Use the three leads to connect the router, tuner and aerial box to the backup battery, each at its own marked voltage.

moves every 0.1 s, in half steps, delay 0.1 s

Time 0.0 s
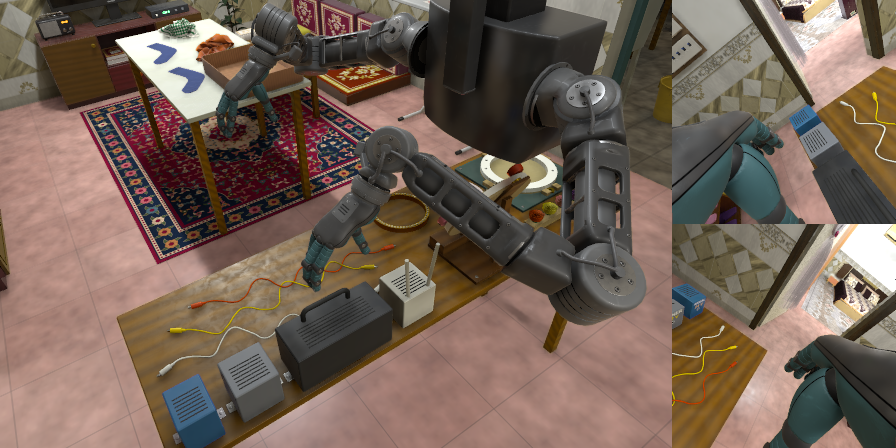C539 R445628502500600500416500446096t515488623i521606624m504606625r487607622e477625594 L493646402501600500585499553096t515512623i521394624m504394625r487393622e585631369

hold
Rm500498500
Ri498500500m500481499r500489501
Ri496500500m500456485r500458494
Ri495500500m502446462r502437467
Rm502461457r503451448
Ri498500500m502484470r502480459
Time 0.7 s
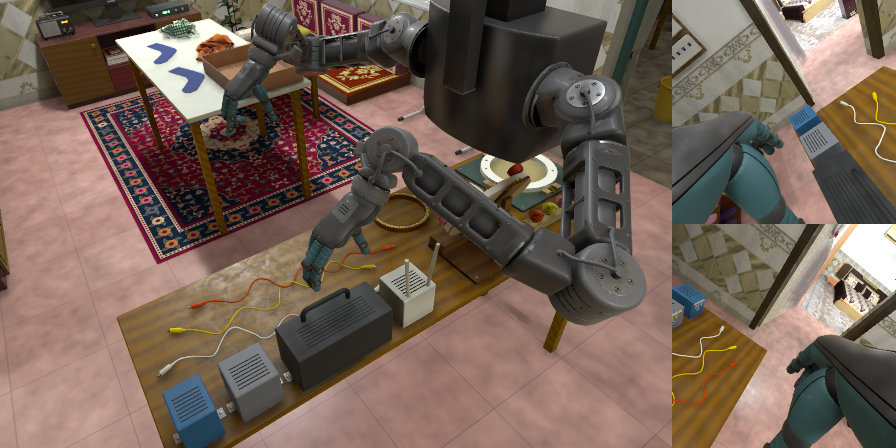C539 R445628502500600500416500446073t515488623i516604624m505548590r489542589e477625594 L493646402501600500585499553096t515512623i521394624m504394625r487393622e585631369

Rr501497481
Rm500499494r500499493
Rm500500496r500500494
R500496500m500500497r500501496 L500496500
R500486500e500486500 L500486500e500486500
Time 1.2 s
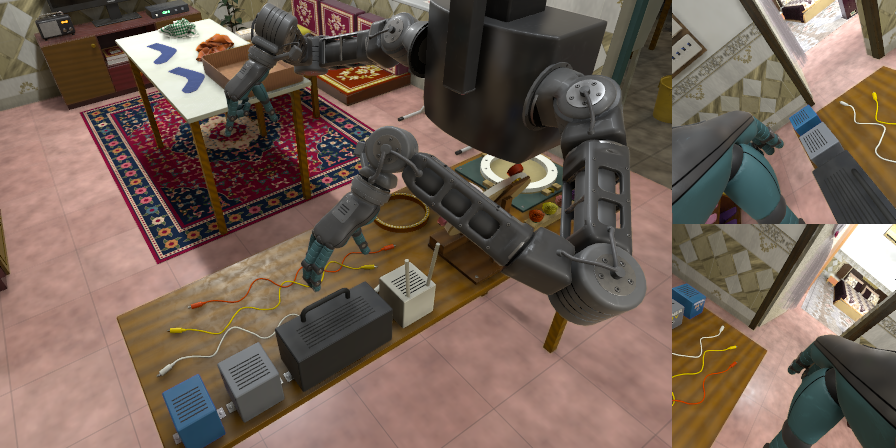C539 R445628502500600500416500446072t515488623i515606624m506544575r490540567e477625594 L493646402501600500585499553096t515512623i521394624m504394625r487393622e585631369

R500474500e500472500 L500474500e500472500
R500460500e500460500 L500460500e500460500
R500452500e497458496 L500452500e497456501
R500446500e496454496 L500446500e496452500
R500452500e497456496 L500452500e497456501
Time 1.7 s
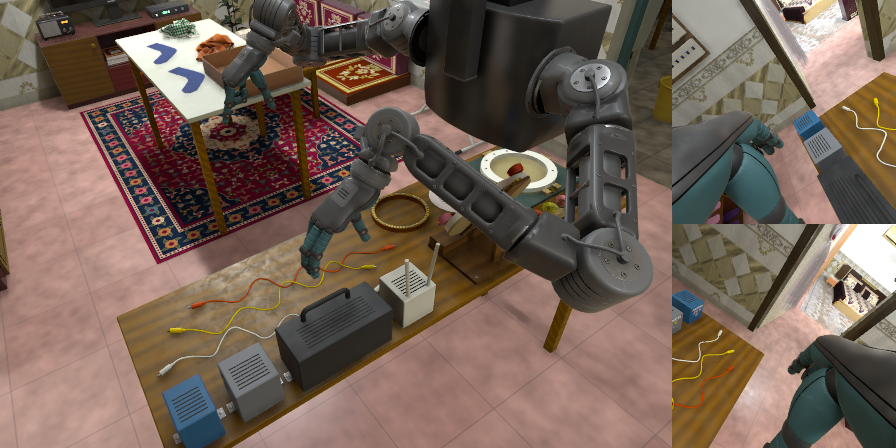C539 R445619502500600500416500446072t515488623i515606624m506544574r490540566e476618594 L493637402501600500585499553096t515512623i521394624m504394625r487393622e585624369

R500456500e498458499 L500456500e500458500
R500460500e500458500 L500460500e500458500
R500462500e502460501 L500462500e500460500
R500460500e500460500 L500460500e500460500
R500460500e500460500 L500460500e500460500
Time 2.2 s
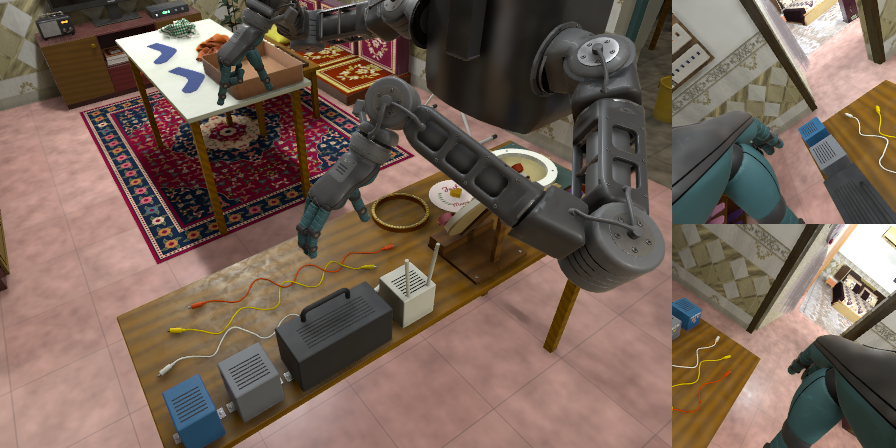C539 R445608502500600500416500446072t515488623i515606624m506544574r490540566e476607593 L493626402501600500585499553096t515512623i521394624m504394625r487393622e585613369

R500460500e500460500 L500458500e500460500
R500460500e500460500 L500460500e500460500
R501460498e500460500 L500460500e500460500
R500460500e500460500 L500460500e500460500
R500460500e500460500 L500460500e500460500
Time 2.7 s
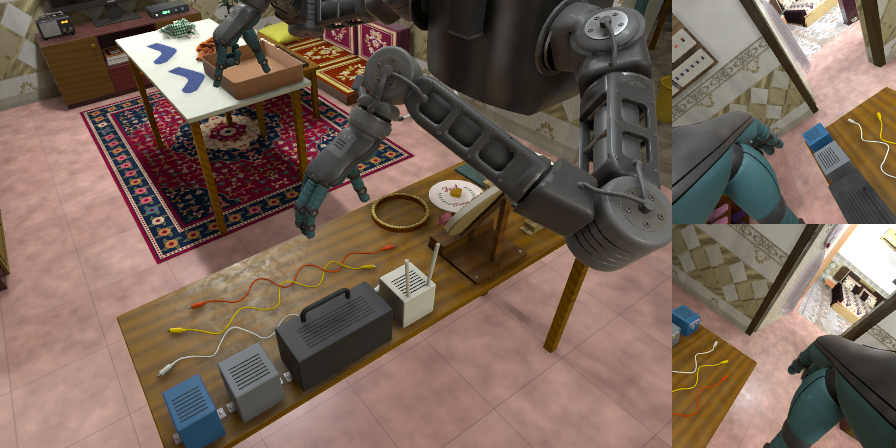C539 R445598502500600500416500446072t515488623i515606624m506544574r490540566e476597593 L493615402501600500585499553096t515512623i521394624m504394625r487393622e585602369

R500462500e500460500 L500462500e500460500
R500464500e502460501 L500464500e502462501
R500472500e505462507 L500474500e506464501
R500486500e505474507 L500486500
Re503492504
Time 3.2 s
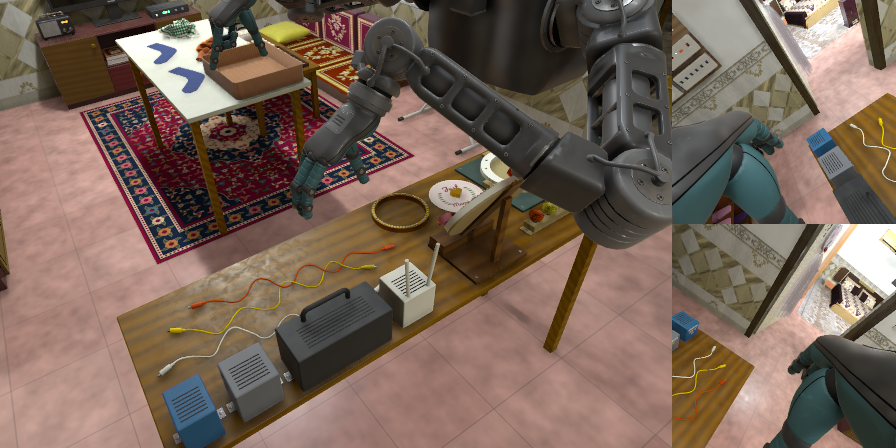C539 R445589502500600500416500446072t515488623i515606624m506544574r490540566e476587594 L493607402501600500585499553096t515512623i521394624m504394625r487393622e585592369

hold
hold
hold
hold
B502500505
B506500514
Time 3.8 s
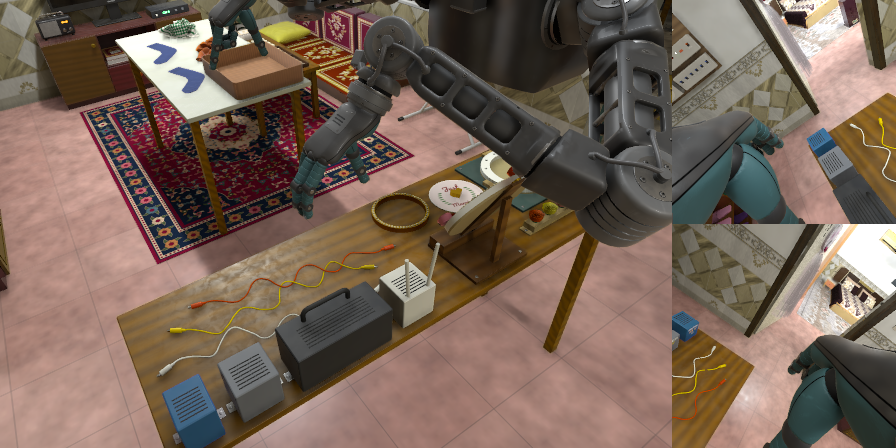C539 R445589502500600500416500446072t515488623i515606624m506544574r490540566e477586594 L493607402501600500585499553096t515512623i521394624m504394625r487393622e585591369

B511500527
B516500540
B521499552
B525498561
B528497569
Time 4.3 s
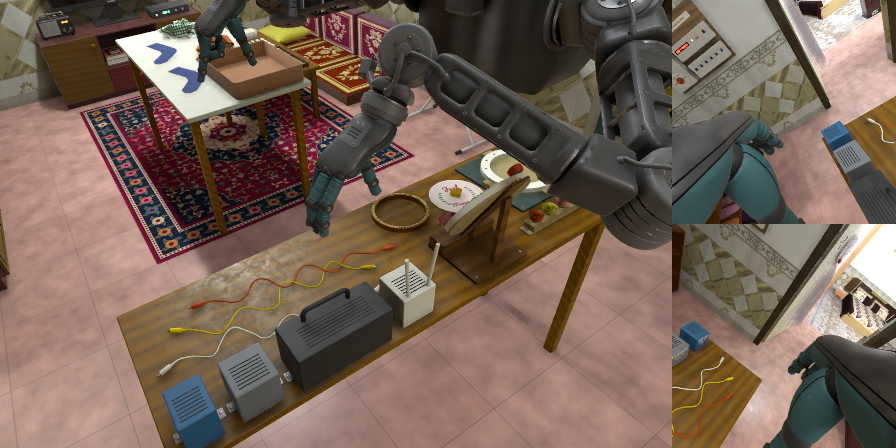C539 R439589481500600500423500436072t515488623i515606624m506544574r490540566e456586573 L500607388501600500577499564096t515512623i521394624m504394625r487393622e598591366

B531495575
B533493580
B534491583
B533490583
B532488580
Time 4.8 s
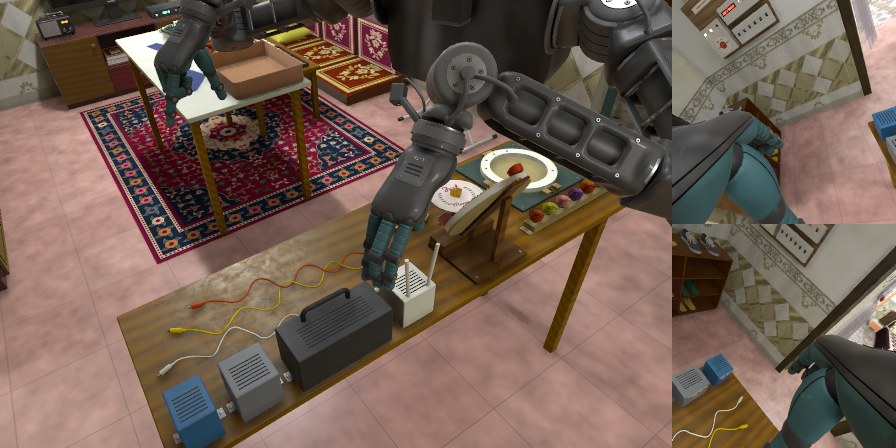C539 R434589441500600500441500419072t515488623i515606624m506544574r490540566e431586538 L516607365501600500559499580096t515512623i521394624m504394625r487393622e614591368

B529487576
B526486570
B521487563
B517488553
B513490542
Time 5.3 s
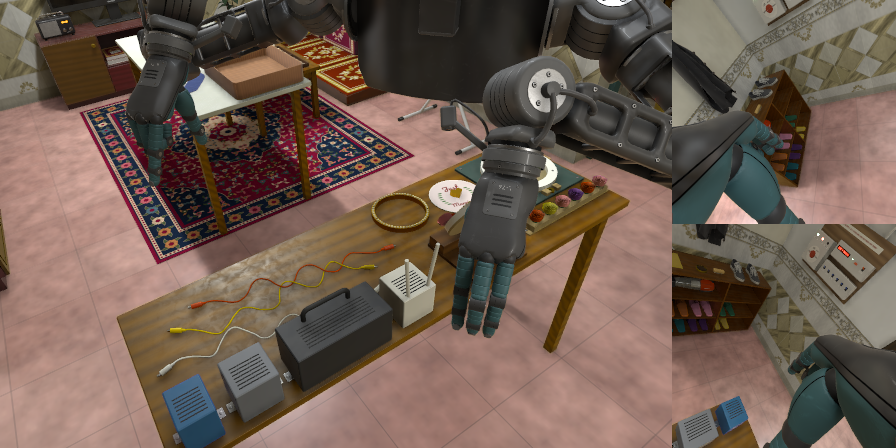C539 R439589398500600500466500406072t515488623i515606624m506544574r490540566e407586487 L538607348500600500535499594096t515512623i521394624m504394625r487393622e632591379

B510493529
B506496517
hold
hold
hold
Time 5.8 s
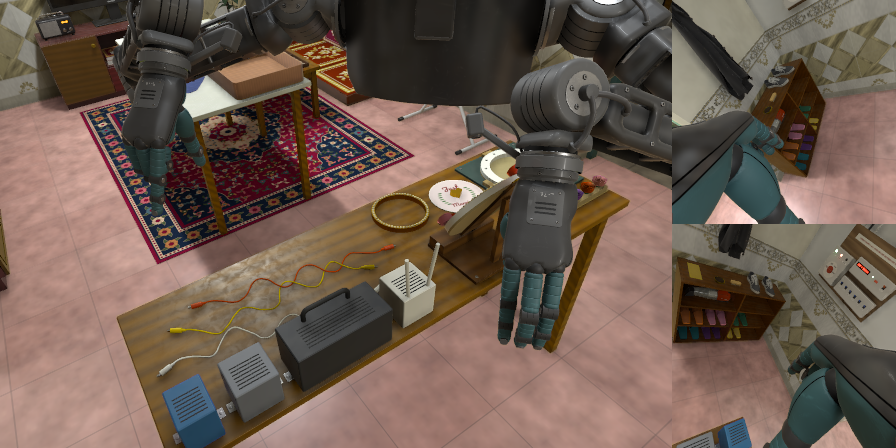C539 R441589387500600500473500404072t515488623i515606624m506544574r490540566e404586477 L544607345500600501527499596096t515512623i521394624m504394625r487393622e635591382

hold
hold
hold
E495500
E477500
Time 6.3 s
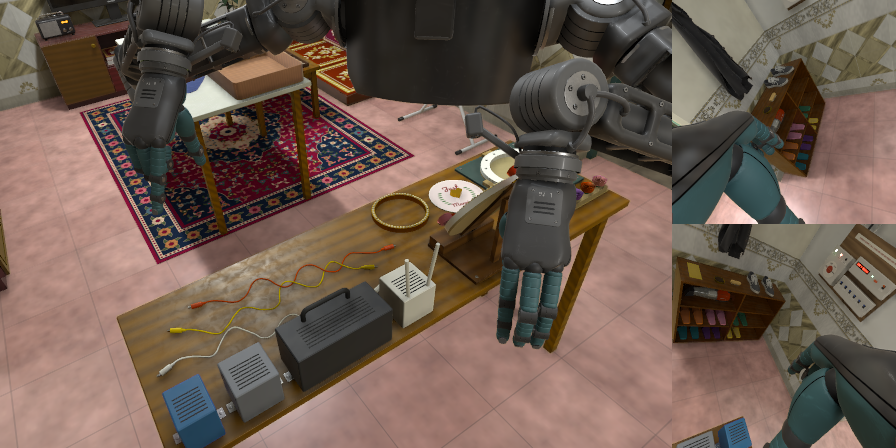C539 R441589388500600500473500404072t515488623i515606624m506544574r490540566e404586478 L544607345501600501528499596096t515512623i521394624m504394625r487393622e635591382

E448501
E414501
E383502
E359502
E343502
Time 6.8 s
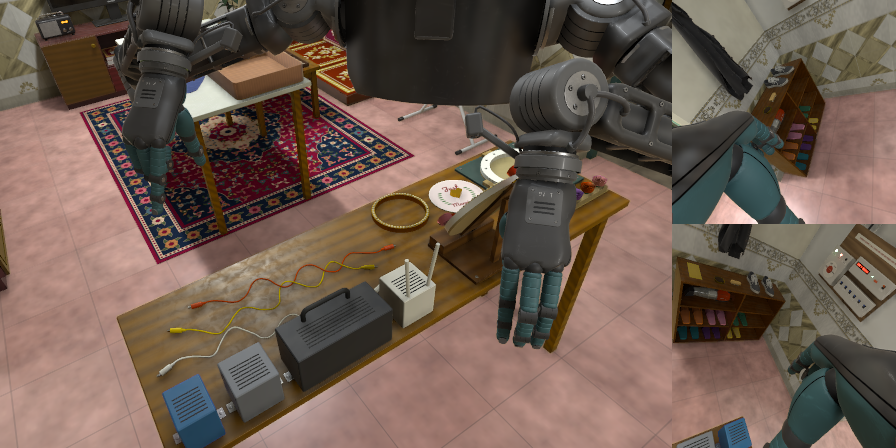C539 R441589388500600500473500404072t515488623i515606624m506544574r490540566e404586478 L544607345501600501528499596096t515512623i521394624m504394625r487393622e635591382

E338502
E343502
E358502
E383501
E416501
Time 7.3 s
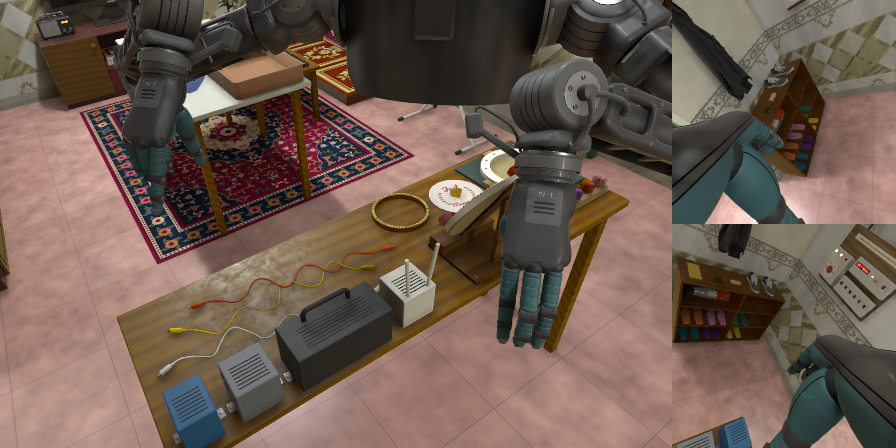C539 R441589388500600500473500404072t515488623i515606624m506544574r490540566e404586478 L544607345501600501528499596096t515512623i521394624m504394625r487393622e635591382

E451500
hold
hold
hold
hold
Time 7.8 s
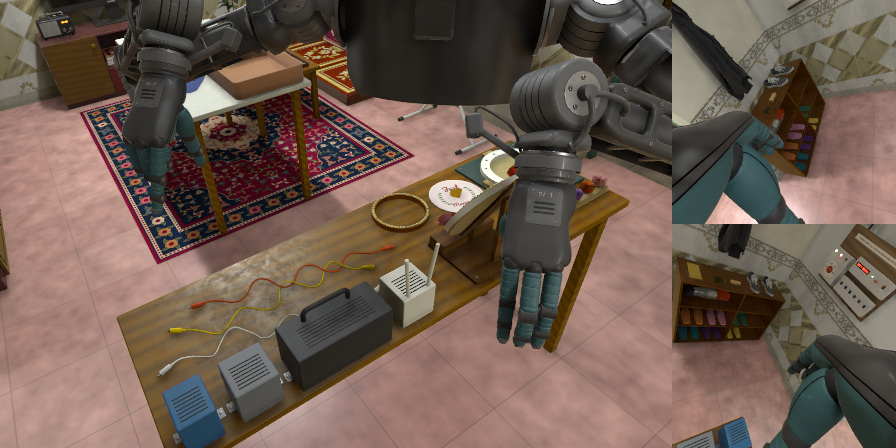C539 R441589388500600500473500404072t515488623i515606624m506544574r490540566e404586478 L544607345501600501528499596096t515512623i521394624m504394625r487393622e635591382

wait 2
R498514502t500508502i500493502
R495534505500502498500t500512501i500489501
R489564508497504496500t500512501i500487501
R484586511497506494500t500510498i500488495
R481604516497508494500t500509493i500488487e489436592
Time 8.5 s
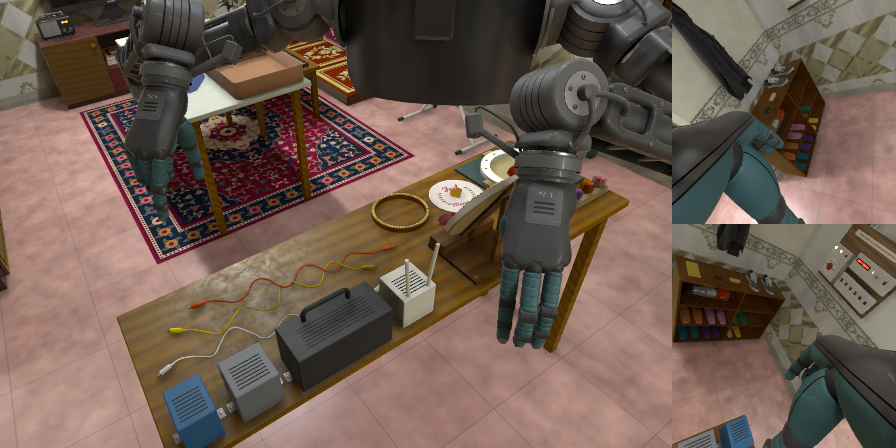C539 R440598389502600499471500404052t515500625i515592625m506544574r490540566e403584488 L544607345501600501528499596096t515512623i521394624m504394625r487393622e635591382

R481610516497508493500t500512485i500488483e485380582
R481612516497508493500t501510485i501490488e488362553
R483612518497506493500t501511489i501490495e497390519
R490614524495508493500t501511495i501491499e501432504
R496614531495508493500t501509498i501495500e500472502
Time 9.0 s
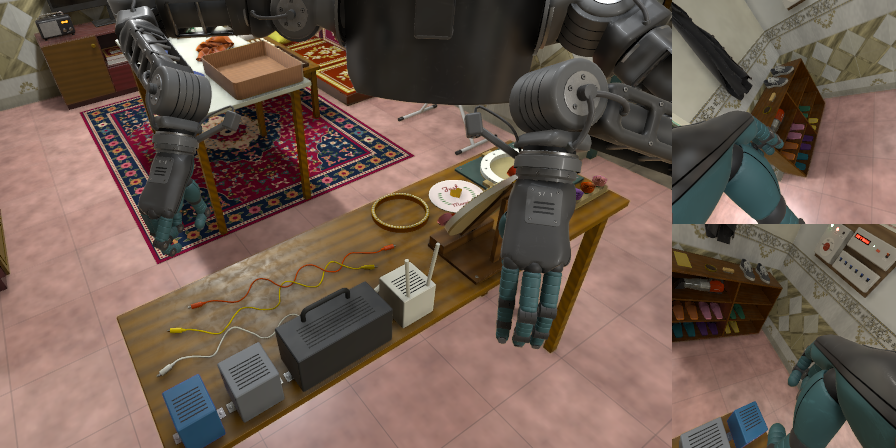C539 R436623392507600497465499406027t516516608i516574608m506544574r490540566e402562499 L544607345501600501528499596096t515512623i521394624m504394625r487393622e635591382

R503610538497508493500t500502500i500497500
R509608545497508493500i500499500
R516604552497510493500t500499500
R523598557497510493500t500500499i500498499
R532594561497508493500t500505498i501494498m500500498r500500498
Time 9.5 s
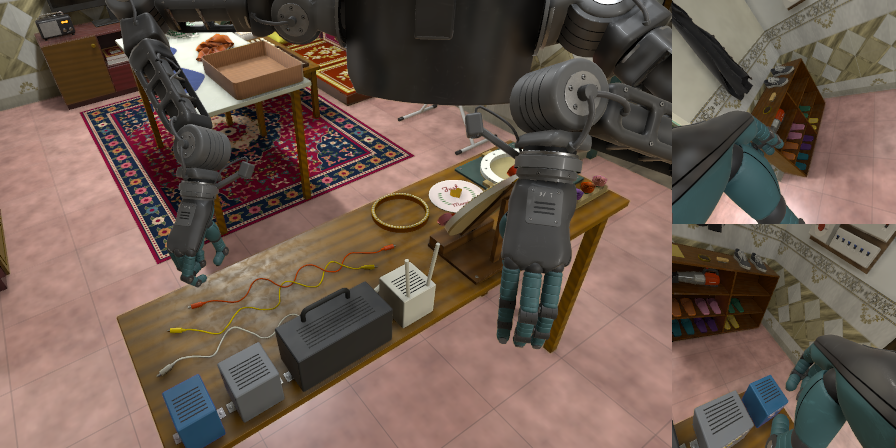C539 R438653404514599492457499410018t517523607i517568608m506544574r490540566e402564500 L544607345501600501528499596096t515512623i521394624m504394625r487393622e635591382

R537586568497508493500t500502499i500498499m500500499r500499500
R543578573497508493500t501506499i501496499m500500498r500500498
R550570578495508493500t500500501i499503501m500500501r500500501
R556564581495508493500
R560556582497508493500t500498501m500500502
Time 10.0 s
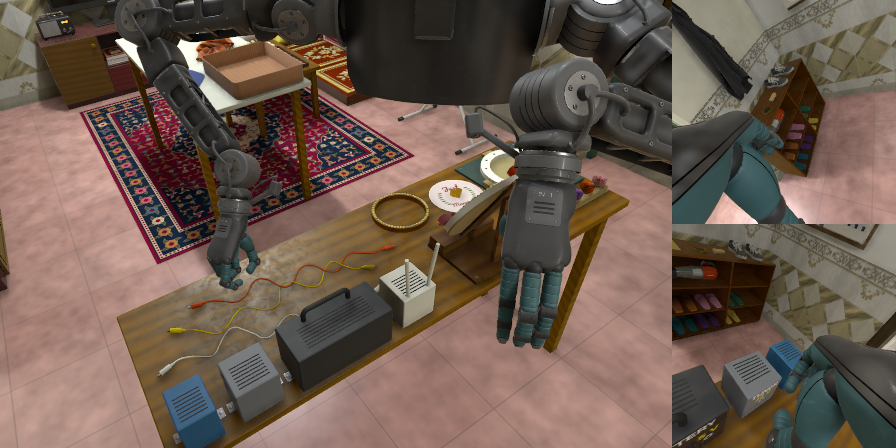C539 R447672420519597488451499413011t517528605i518564607m506544572r490540565e403571503 L544607345501600501528499596096t515512623i521394624m504394625r487393622e635591382

R565548583497508494500
R569542585497508494500
R573534586497508493500
R575526583497508493500e531546547
R580516580497506494500
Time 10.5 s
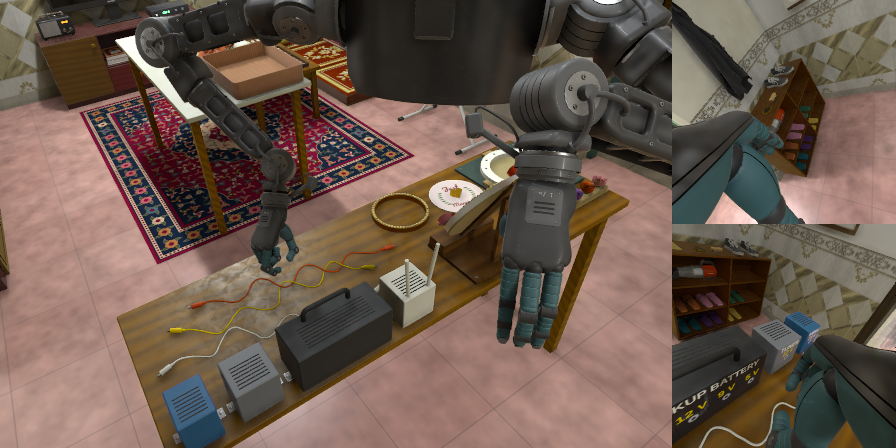C539 R466684443524595482444499417014t517526606i517568608m506543574r490540566e409585513 L544607345501600501528499596096t515512623i521394624m504394625r487393622e635591382

R582510580499506494500
R582504576499506494500
R574502569497506494500
R557502552497504496500
R537502534499502496500
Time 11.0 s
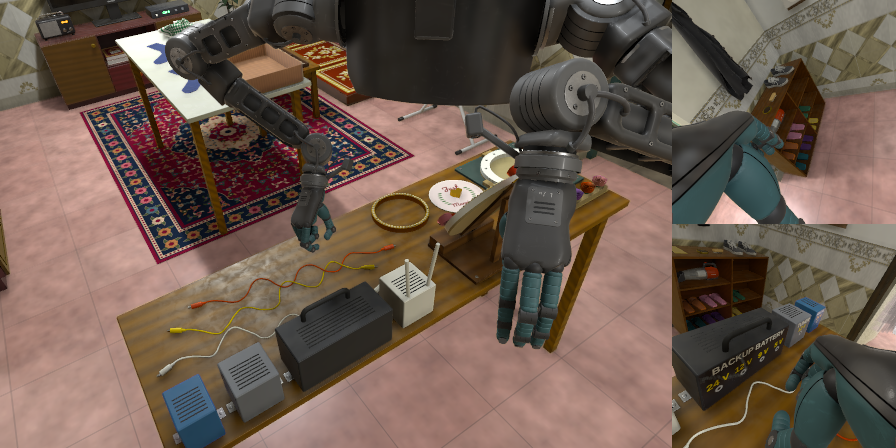C539 R484686460527594479440500420014t517526606i517568608m506543574r490540566e417592523 L544607345501600501528499596096t515512623i521394624m504394625r487393622e635591382

R517502515500502498500
hold
hold
hold
R506508497500502500500t500505500i500495500
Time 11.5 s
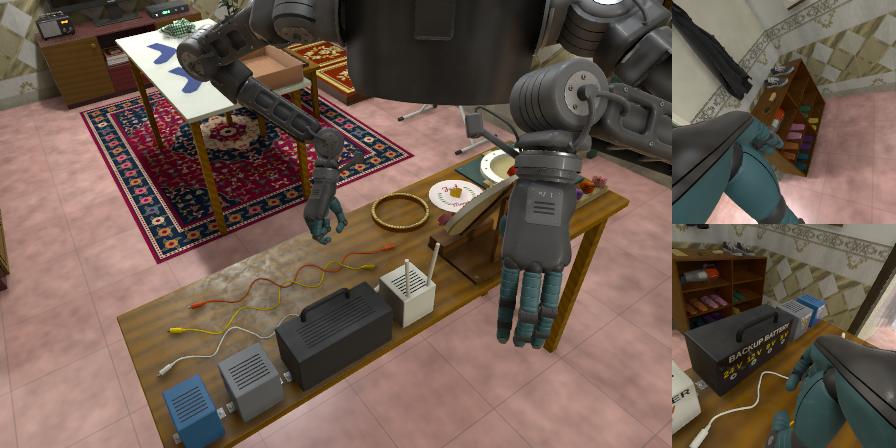C539 R490686465528593478439500421014t517526606i517568608m506543574r490540566e420595527 L544607345501600501528499596096t515512623i521394624m504394625r487393622e635591382

R517518495500506500500
R533532490500510500500i500495500
R544544485500514500500i500496500
R552554484500516500500t500501500
R556556483500518500500t500502500i500498500
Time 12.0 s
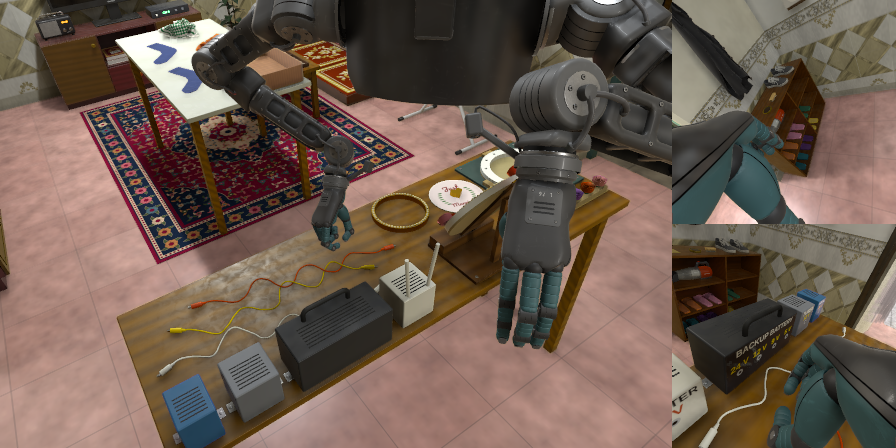C539 R496694462527593476433500426006t517531606i518562608m506543574r490540566e433607532 L544607345501600501528499596096t515512623i521394624m504394625r487393622e635591382

R556558483500520500500t500500499i500498499
R556558483500520500500t501504498i501494497m500500498r500500498e585564498
R554556484500518500500t500501499i500498499m500500499r500501500
R548550485500516500500t501504499i501496499m500500498r500500498
R537538491502512500500t500499501i500503501m500500501r500500501
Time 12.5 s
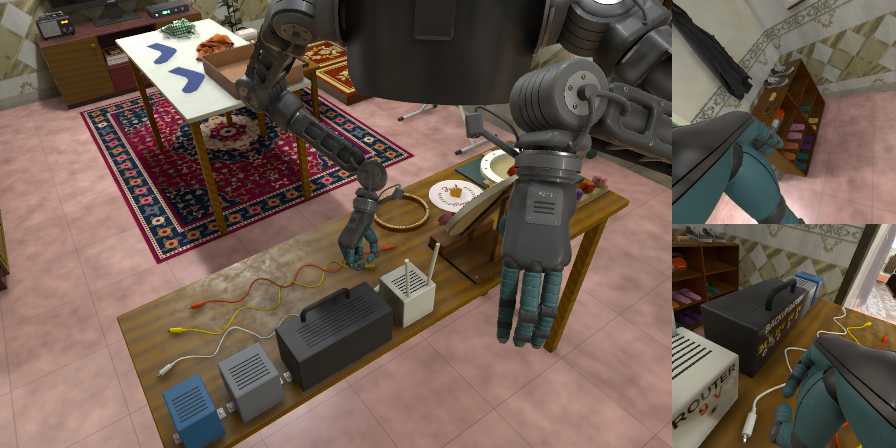C539 R510708458522593471421500438001t518534605i519558606m506543573r490541565e454622532 L544607345501600501528499596096t515512623i521394624m504394625r487393622e635591382

R526526495502508500500
R511512496i499503501m500500502
R504504497
hold
hold
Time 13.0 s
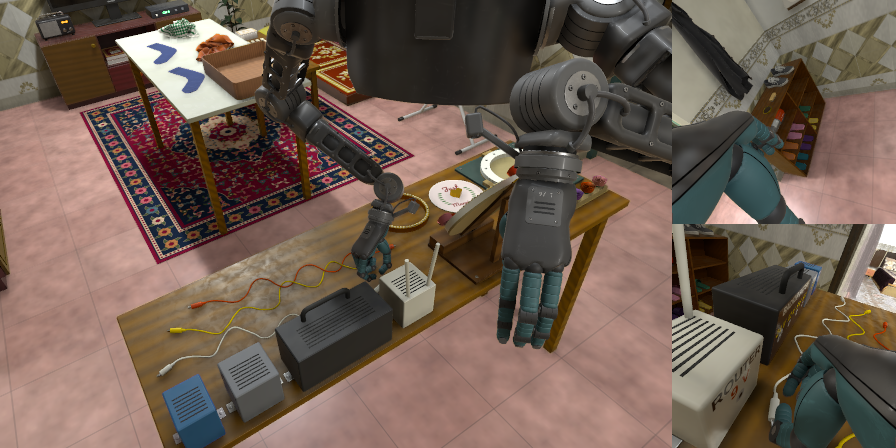C539 R515713457521593471418500442003t518533606i518560607m506543574r490540566e460625531 L544607345501600501528499596096t515512623i521394624m504394625r487393622e635591382

R504504489
R508510476
R511516463
R511520463
R507526474500502500500
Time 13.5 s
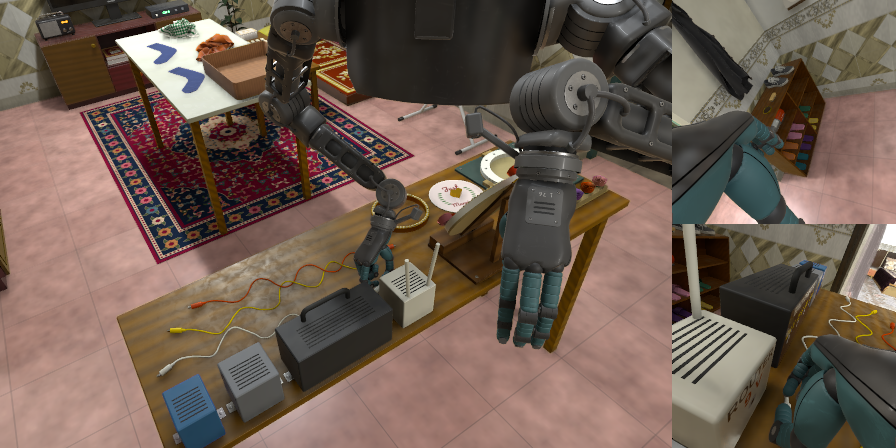C539 R516715452521593471419500442003t518533606i518560607m506543574r490540566e462627529 L544607345501600501528499596096t515512623i521394624m504394625r487393622e635591382

R502528491
R495522505
R487514517
R482508524
R481504528
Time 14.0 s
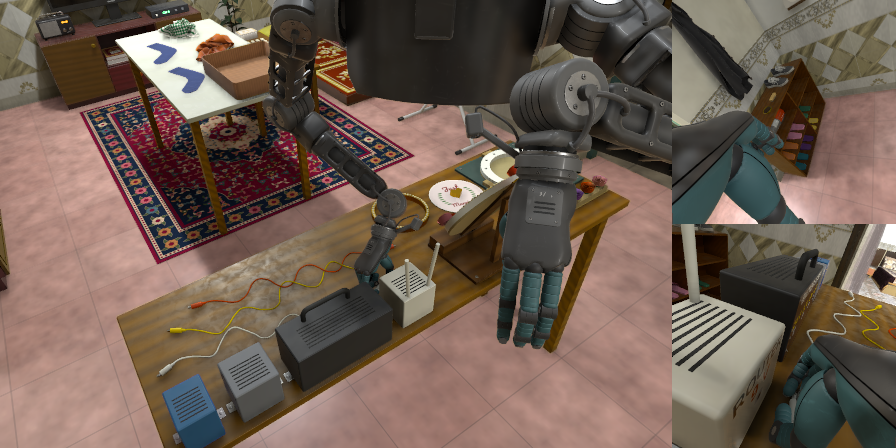C539 R515721452520594471418500443003t518533606i518560607m506543574r490540566e464629527 L544607345501600501528499596096t515512623i521394624m504394625r487393622e635591382

R481498528
R481492526
R489478518500496500500e471486510
R496466509498490500500
R496468511500478500500
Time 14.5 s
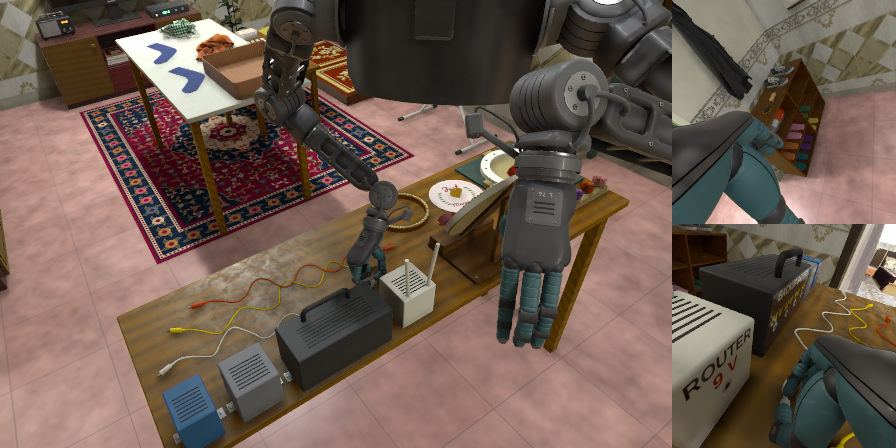C539 R512717457521593471420500440003t518533606i518560607m506543574r490540566e457625530 L544607345501600501528499596096t515512623i521394624m504394625r487393622e635592382

R494480520500470500500
R489490527500464500500
R488492525500464500500
R490492520500468500500
R493494518500474500500
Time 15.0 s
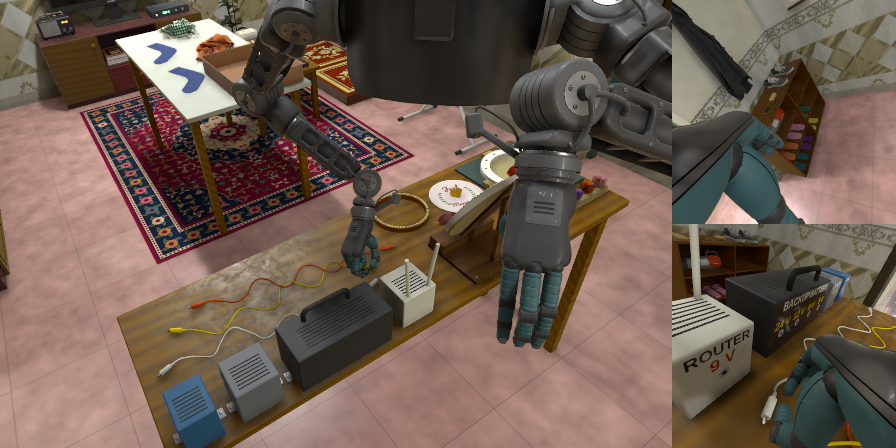C539 R510714462528594478438500422003t518533606i518560607m506543574r490540566e447620530 L544607345501600501528499596096t515512623i521394624m504394625r487393622e635592382

R496496511500484498500
hold
hold
hold
R500500498500490500500t499493500i499508500
R497500494500478502500
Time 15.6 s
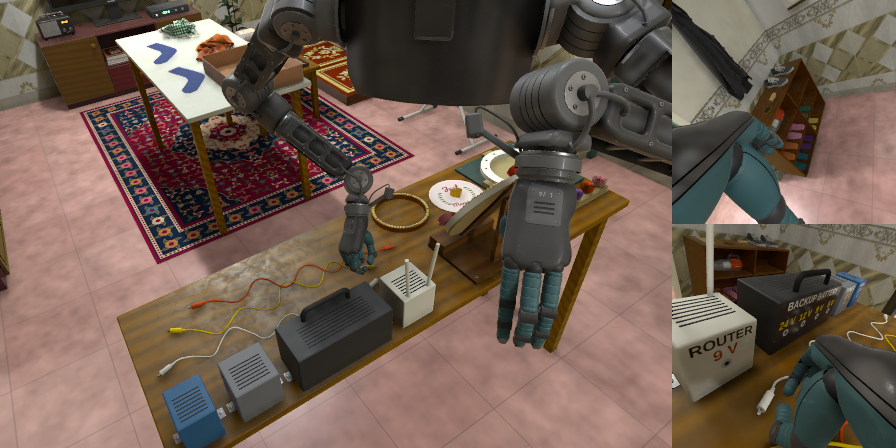C539 R509713464531593481446500416004t518533606i518560608m506543574r490540566e440617529 L544607345501600501528499596096t515512623i521394624m504394625r487393622e635592382

R494500491500468502500
R496500491500464500500
R497502493500462498500
R497502493500460500500
R496500491500460500500e463488464
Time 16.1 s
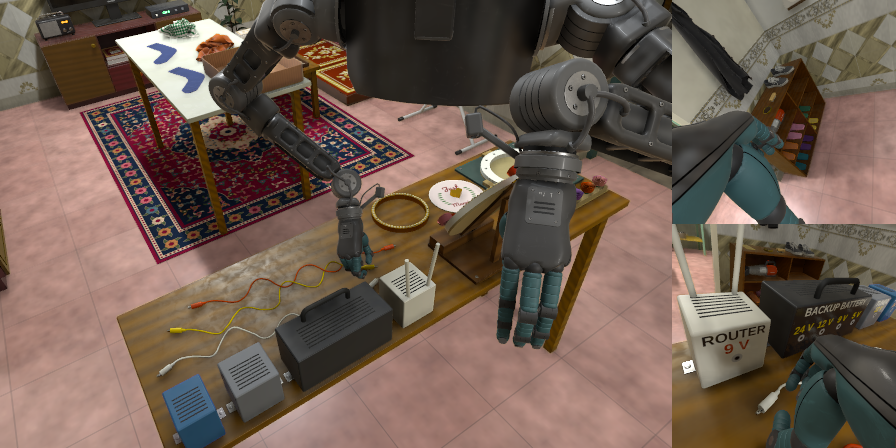C539 R509713463534593490473500404014t517527606i517568608m506543574r490540566e432614523 L544607345501600501528499596096t515512623i521394624m504394625r487393622e635592382

R498500490502462500500
R496500491502462500500
R496500491500460500500
R496500491500460498500
R498502490500460498500
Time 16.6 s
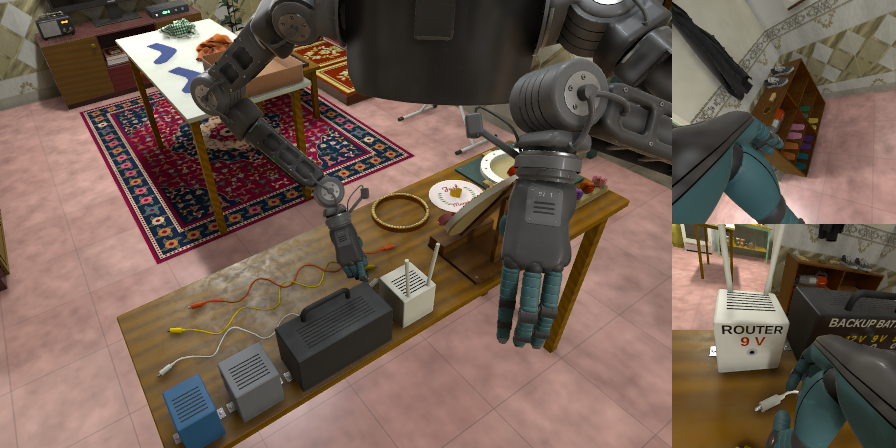C539 R508713461535594501504500400014t517527606i517568608m506543574r490540566e425612516 L544607345501600501528499596096t515512623i521394624m504394625r487393622e635591382

R498502490500462500500
R498500490500462500500
R498500490502460500500
R496500491502460500500
R496500491500462500500
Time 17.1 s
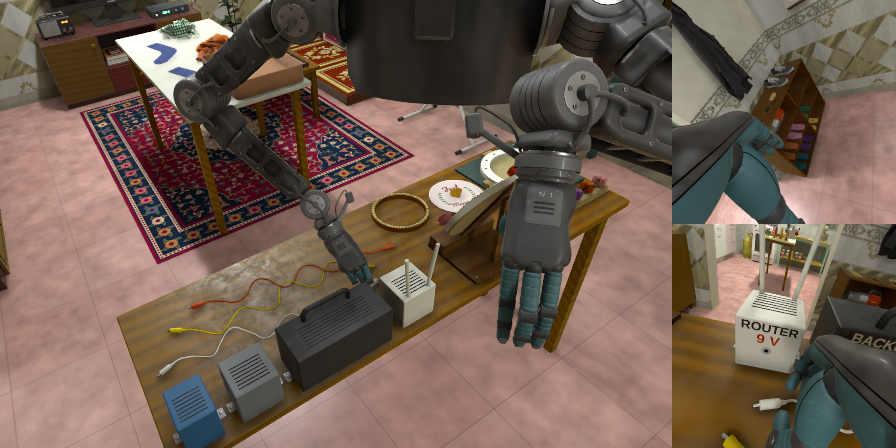C539 R508713459533593514538500407014t517527606i517568608m506543574r490540566e419610504 L544607345501600501528499596096t515512623i521394624m504394625r487393622e635591382

R498500492500462500500
R500502492500460500500
R498502488500462500500
R496500491502466500500
R497500494502472500500
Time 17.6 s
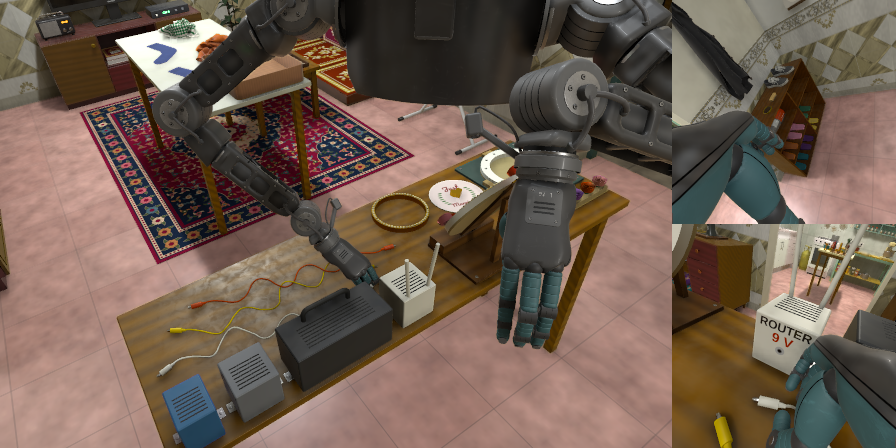C539 R507714457527594523567500426014t517527606i517568608m506543574r490540566e414607482 L544607345501600500528499596096t515512623i521394624m504394625r487393622e635591382

R497500496500482500500
hold
R500500502
hold
R502502500
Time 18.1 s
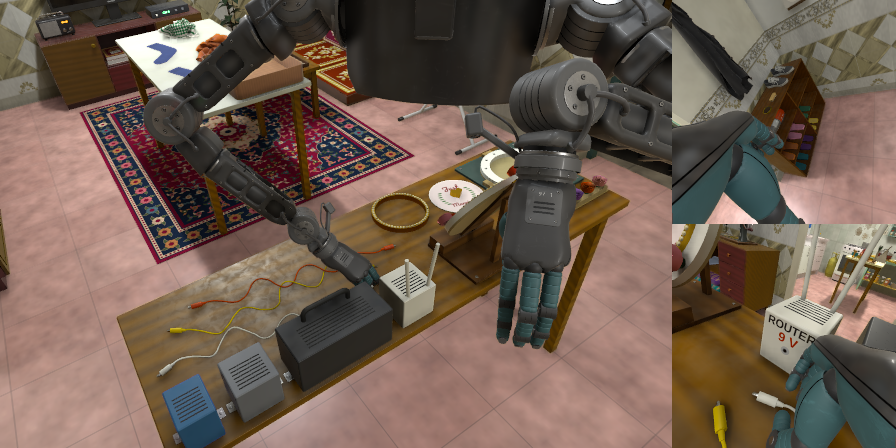C539 R506714457523593527576500435014t517527606i517568608m506543574r490540566e414605471 L544607345501600501528499596096t515512623i521394624m504394625r487393622e635591382

R509506502
R515512505
R520518506
R517522505
R511524504
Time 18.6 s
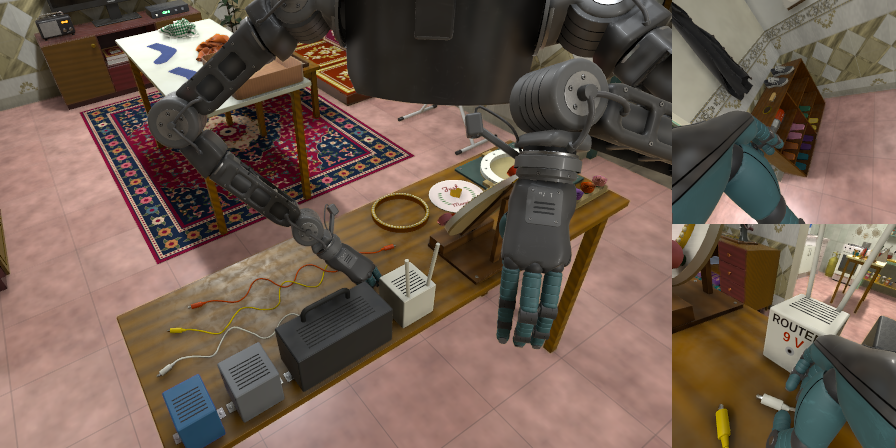C539 R509717458523593527576500435014t517527606i517568608m506543574r490540566e416609472 L544607345501600501528499596096t515512623i521394624m504394625r487393622e635591382

R504522501
R500520500
R500516500
R500510500
hold
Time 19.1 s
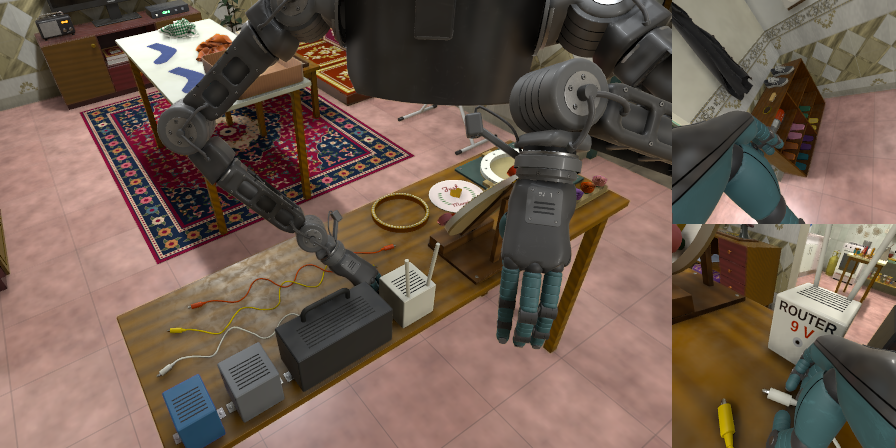C539 R510721458523593527576500435014t517527606i517568608m506543574r490540566e418612473 L544607345501600501528499596096t515512623i521394624m504394625r487393622e635591382

hold
hold
R500502500
R500506500
hold
hold
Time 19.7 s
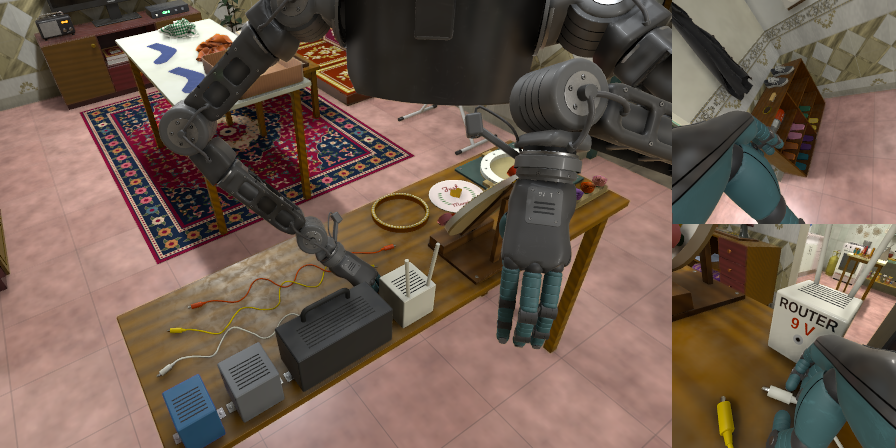C539 R510722458523593527576500435014t517527606i517568608m506543574r490540566e419613473 L544607345501600501528499596096t515512623i521394624m504394625r487393622e635591382

hold
R500502500
R500504500
Rt500499501
R500504500
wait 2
Rt500504501i500496501
R500502500
Ri500495500
Rt500503500i501495500
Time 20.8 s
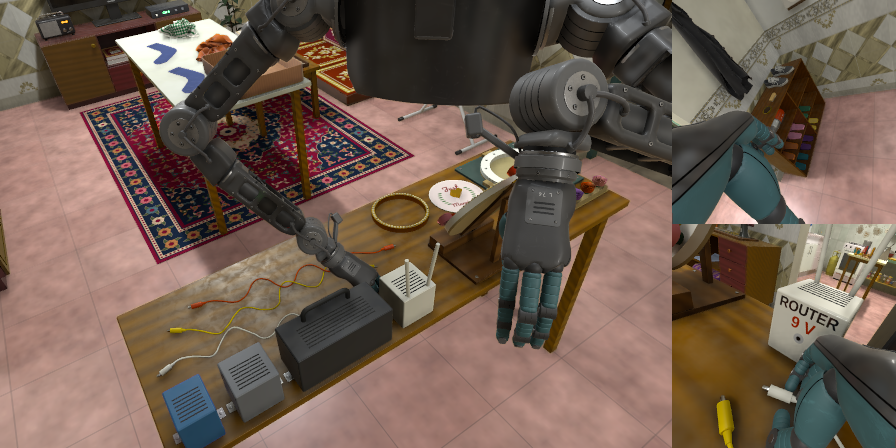C539 R510722458523593527576500435011t517529606i517565608m506543574r490540566e419613473 L544607345501600501528499596096t515512623i521394624m504394625r487393622e635591382

Ri501495500
Rt500498500i501495500
Ri500495500
Rt499497500i500495500
Ri500495500
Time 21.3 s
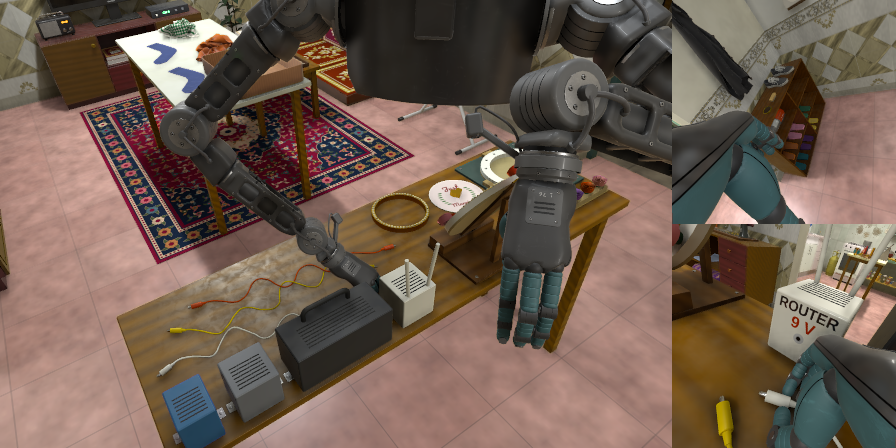C539 R510723458523593527576500435006t518530606i519558608m506543574r490540566e419613473 L544607345501600501528499596096t515512623i521394624m504394625r487393622e635591382

Ri501495500
Ri500499500
Rt501505499i501497498m500500499r500500499
Rt501509497i501493495m500500497r500500497
R500500500t501512496i502490494
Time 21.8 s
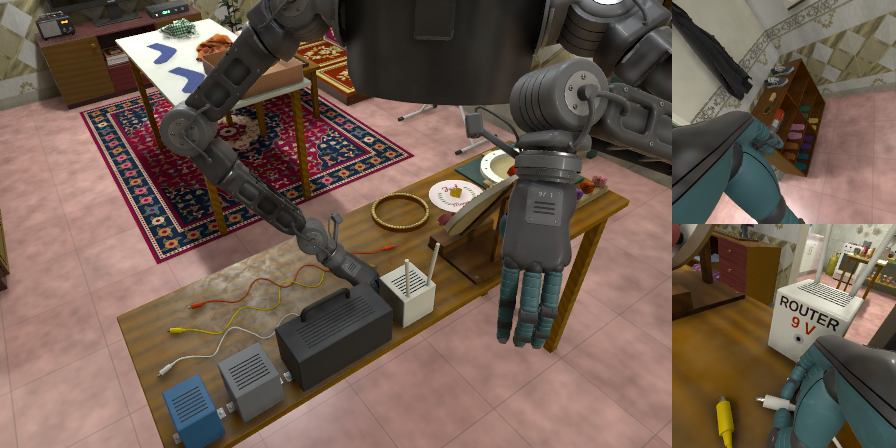C539 R510723458523593527576500435004t517529606i519554608m506543574r490540566e419613473 L544607345501600501528499596096t515512623i521394624m504394625r487393622e635591382

Rt500505498i501494496m500500497r500500497
Rt499503498i501494497m500500497r500500497
R500500500t499500498i501495497m500500497
Rt499501498i501494496m500500497r500500497
R500500500t499500499i501495497m500500497
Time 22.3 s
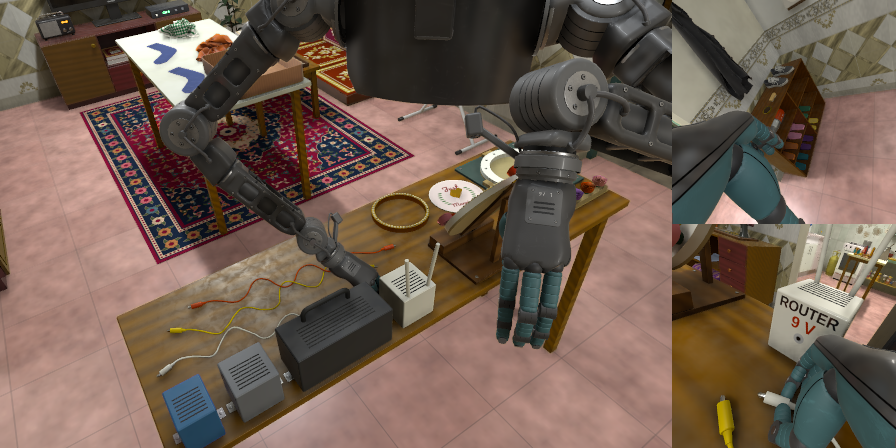C539 R510722458523593527576500435001t518532606i519554607m506543569r490540560e419613473 L544607345501600501528499596096t515512623i521394624m504394625r487393622e635591382

Rm500500497r500501497
Rm500500497
R500498500t500502498i501496498m500500497r500501498
R500486500t500504498i501494498m500501498r500501499
R500474500502502500500
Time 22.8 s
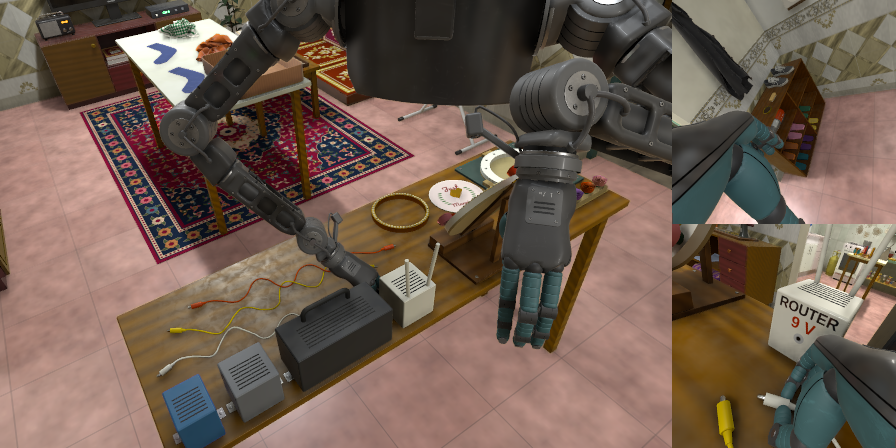C539 R510722458523593527576500435002t518532606i519554607m507544564r490542557e419613473 L544607345501600501528499596096t515512623i521394624m504394625r487393622e635591382

R501466504502514500500
R501466506500526500500
R500474512500534500500i502493496m500501499r500501499e493498589
R500480510500538500500t500504497i502492495
R499484506500540500500t500502498i501493496
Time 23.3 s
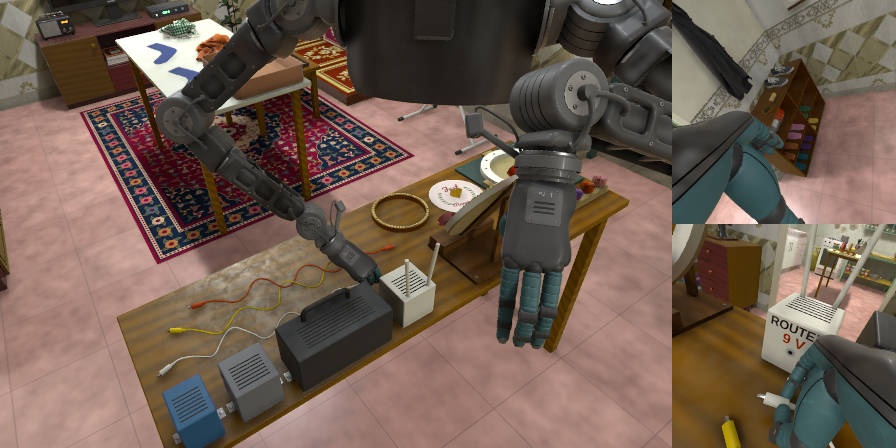C539 R511715459528593523563500423002t518533606i520554608m507545563r490543556e416610488 L544607346501600501528499596096t515512623i521394624m504394625r487393622e635591382

R498486511500540502500t500503497
R498488511498540502500
R500490508498540500500i501492496
R500494508498542500500i501493496e525502567
R500496510500542500500t499502498
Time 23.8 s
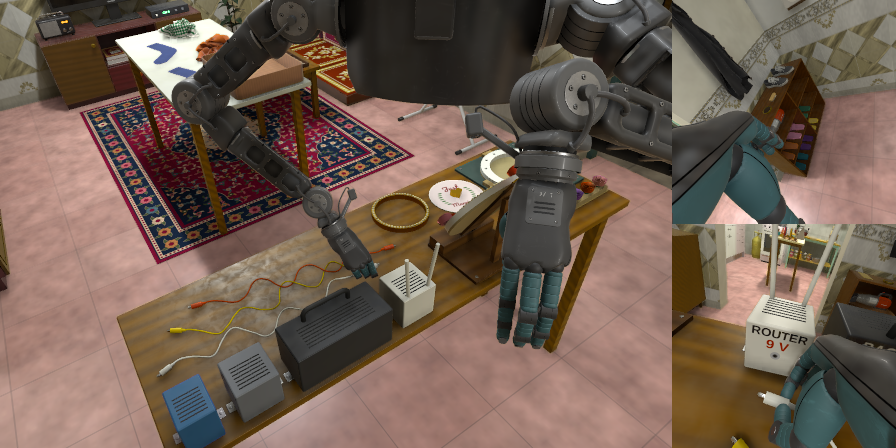C539 R510711461534593512532501405002t518533606i519554608m507545562r490543555e421611509 L544607345501600501528499596096t515512623i521394624m504394625r487393622e635591382

R502498508500540500500
R502500510500540500500
R502500510498540500500
R502500510498540500500t500503497
R502500510500540502500
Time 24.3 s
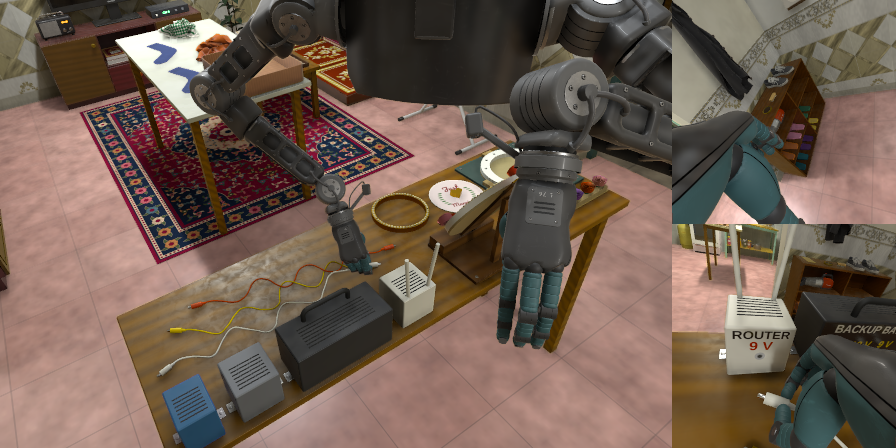C539 R510711463536593501500501400002t518533607i519554608m507545562r490543555e427612518 L544607345501600501528499596096t515512623i521394624m504394625r487393622e635591382

R502500508500540502500
R502500508500540500500
R502500510500540500500e535512524
R502500510500540500500e537514523
R502498510500540502500e539514525
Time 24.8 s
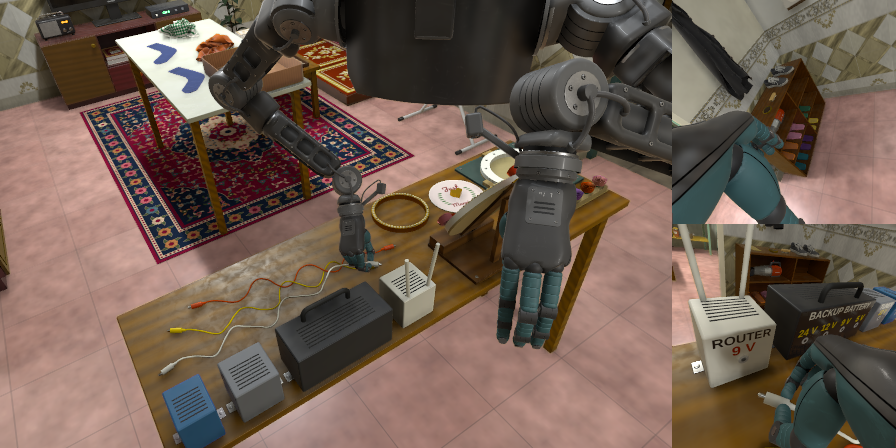C539 R510711464534593488465501406002t518533606i519554608m507545562r490543555e435614526 L544607345501600501528499596096t515512623i521394624m504394625r487393622e635591382

R502498508500540502500
R502498508500540500500
R502498508498540500500
R502496510498540502500
R502494510500540502500
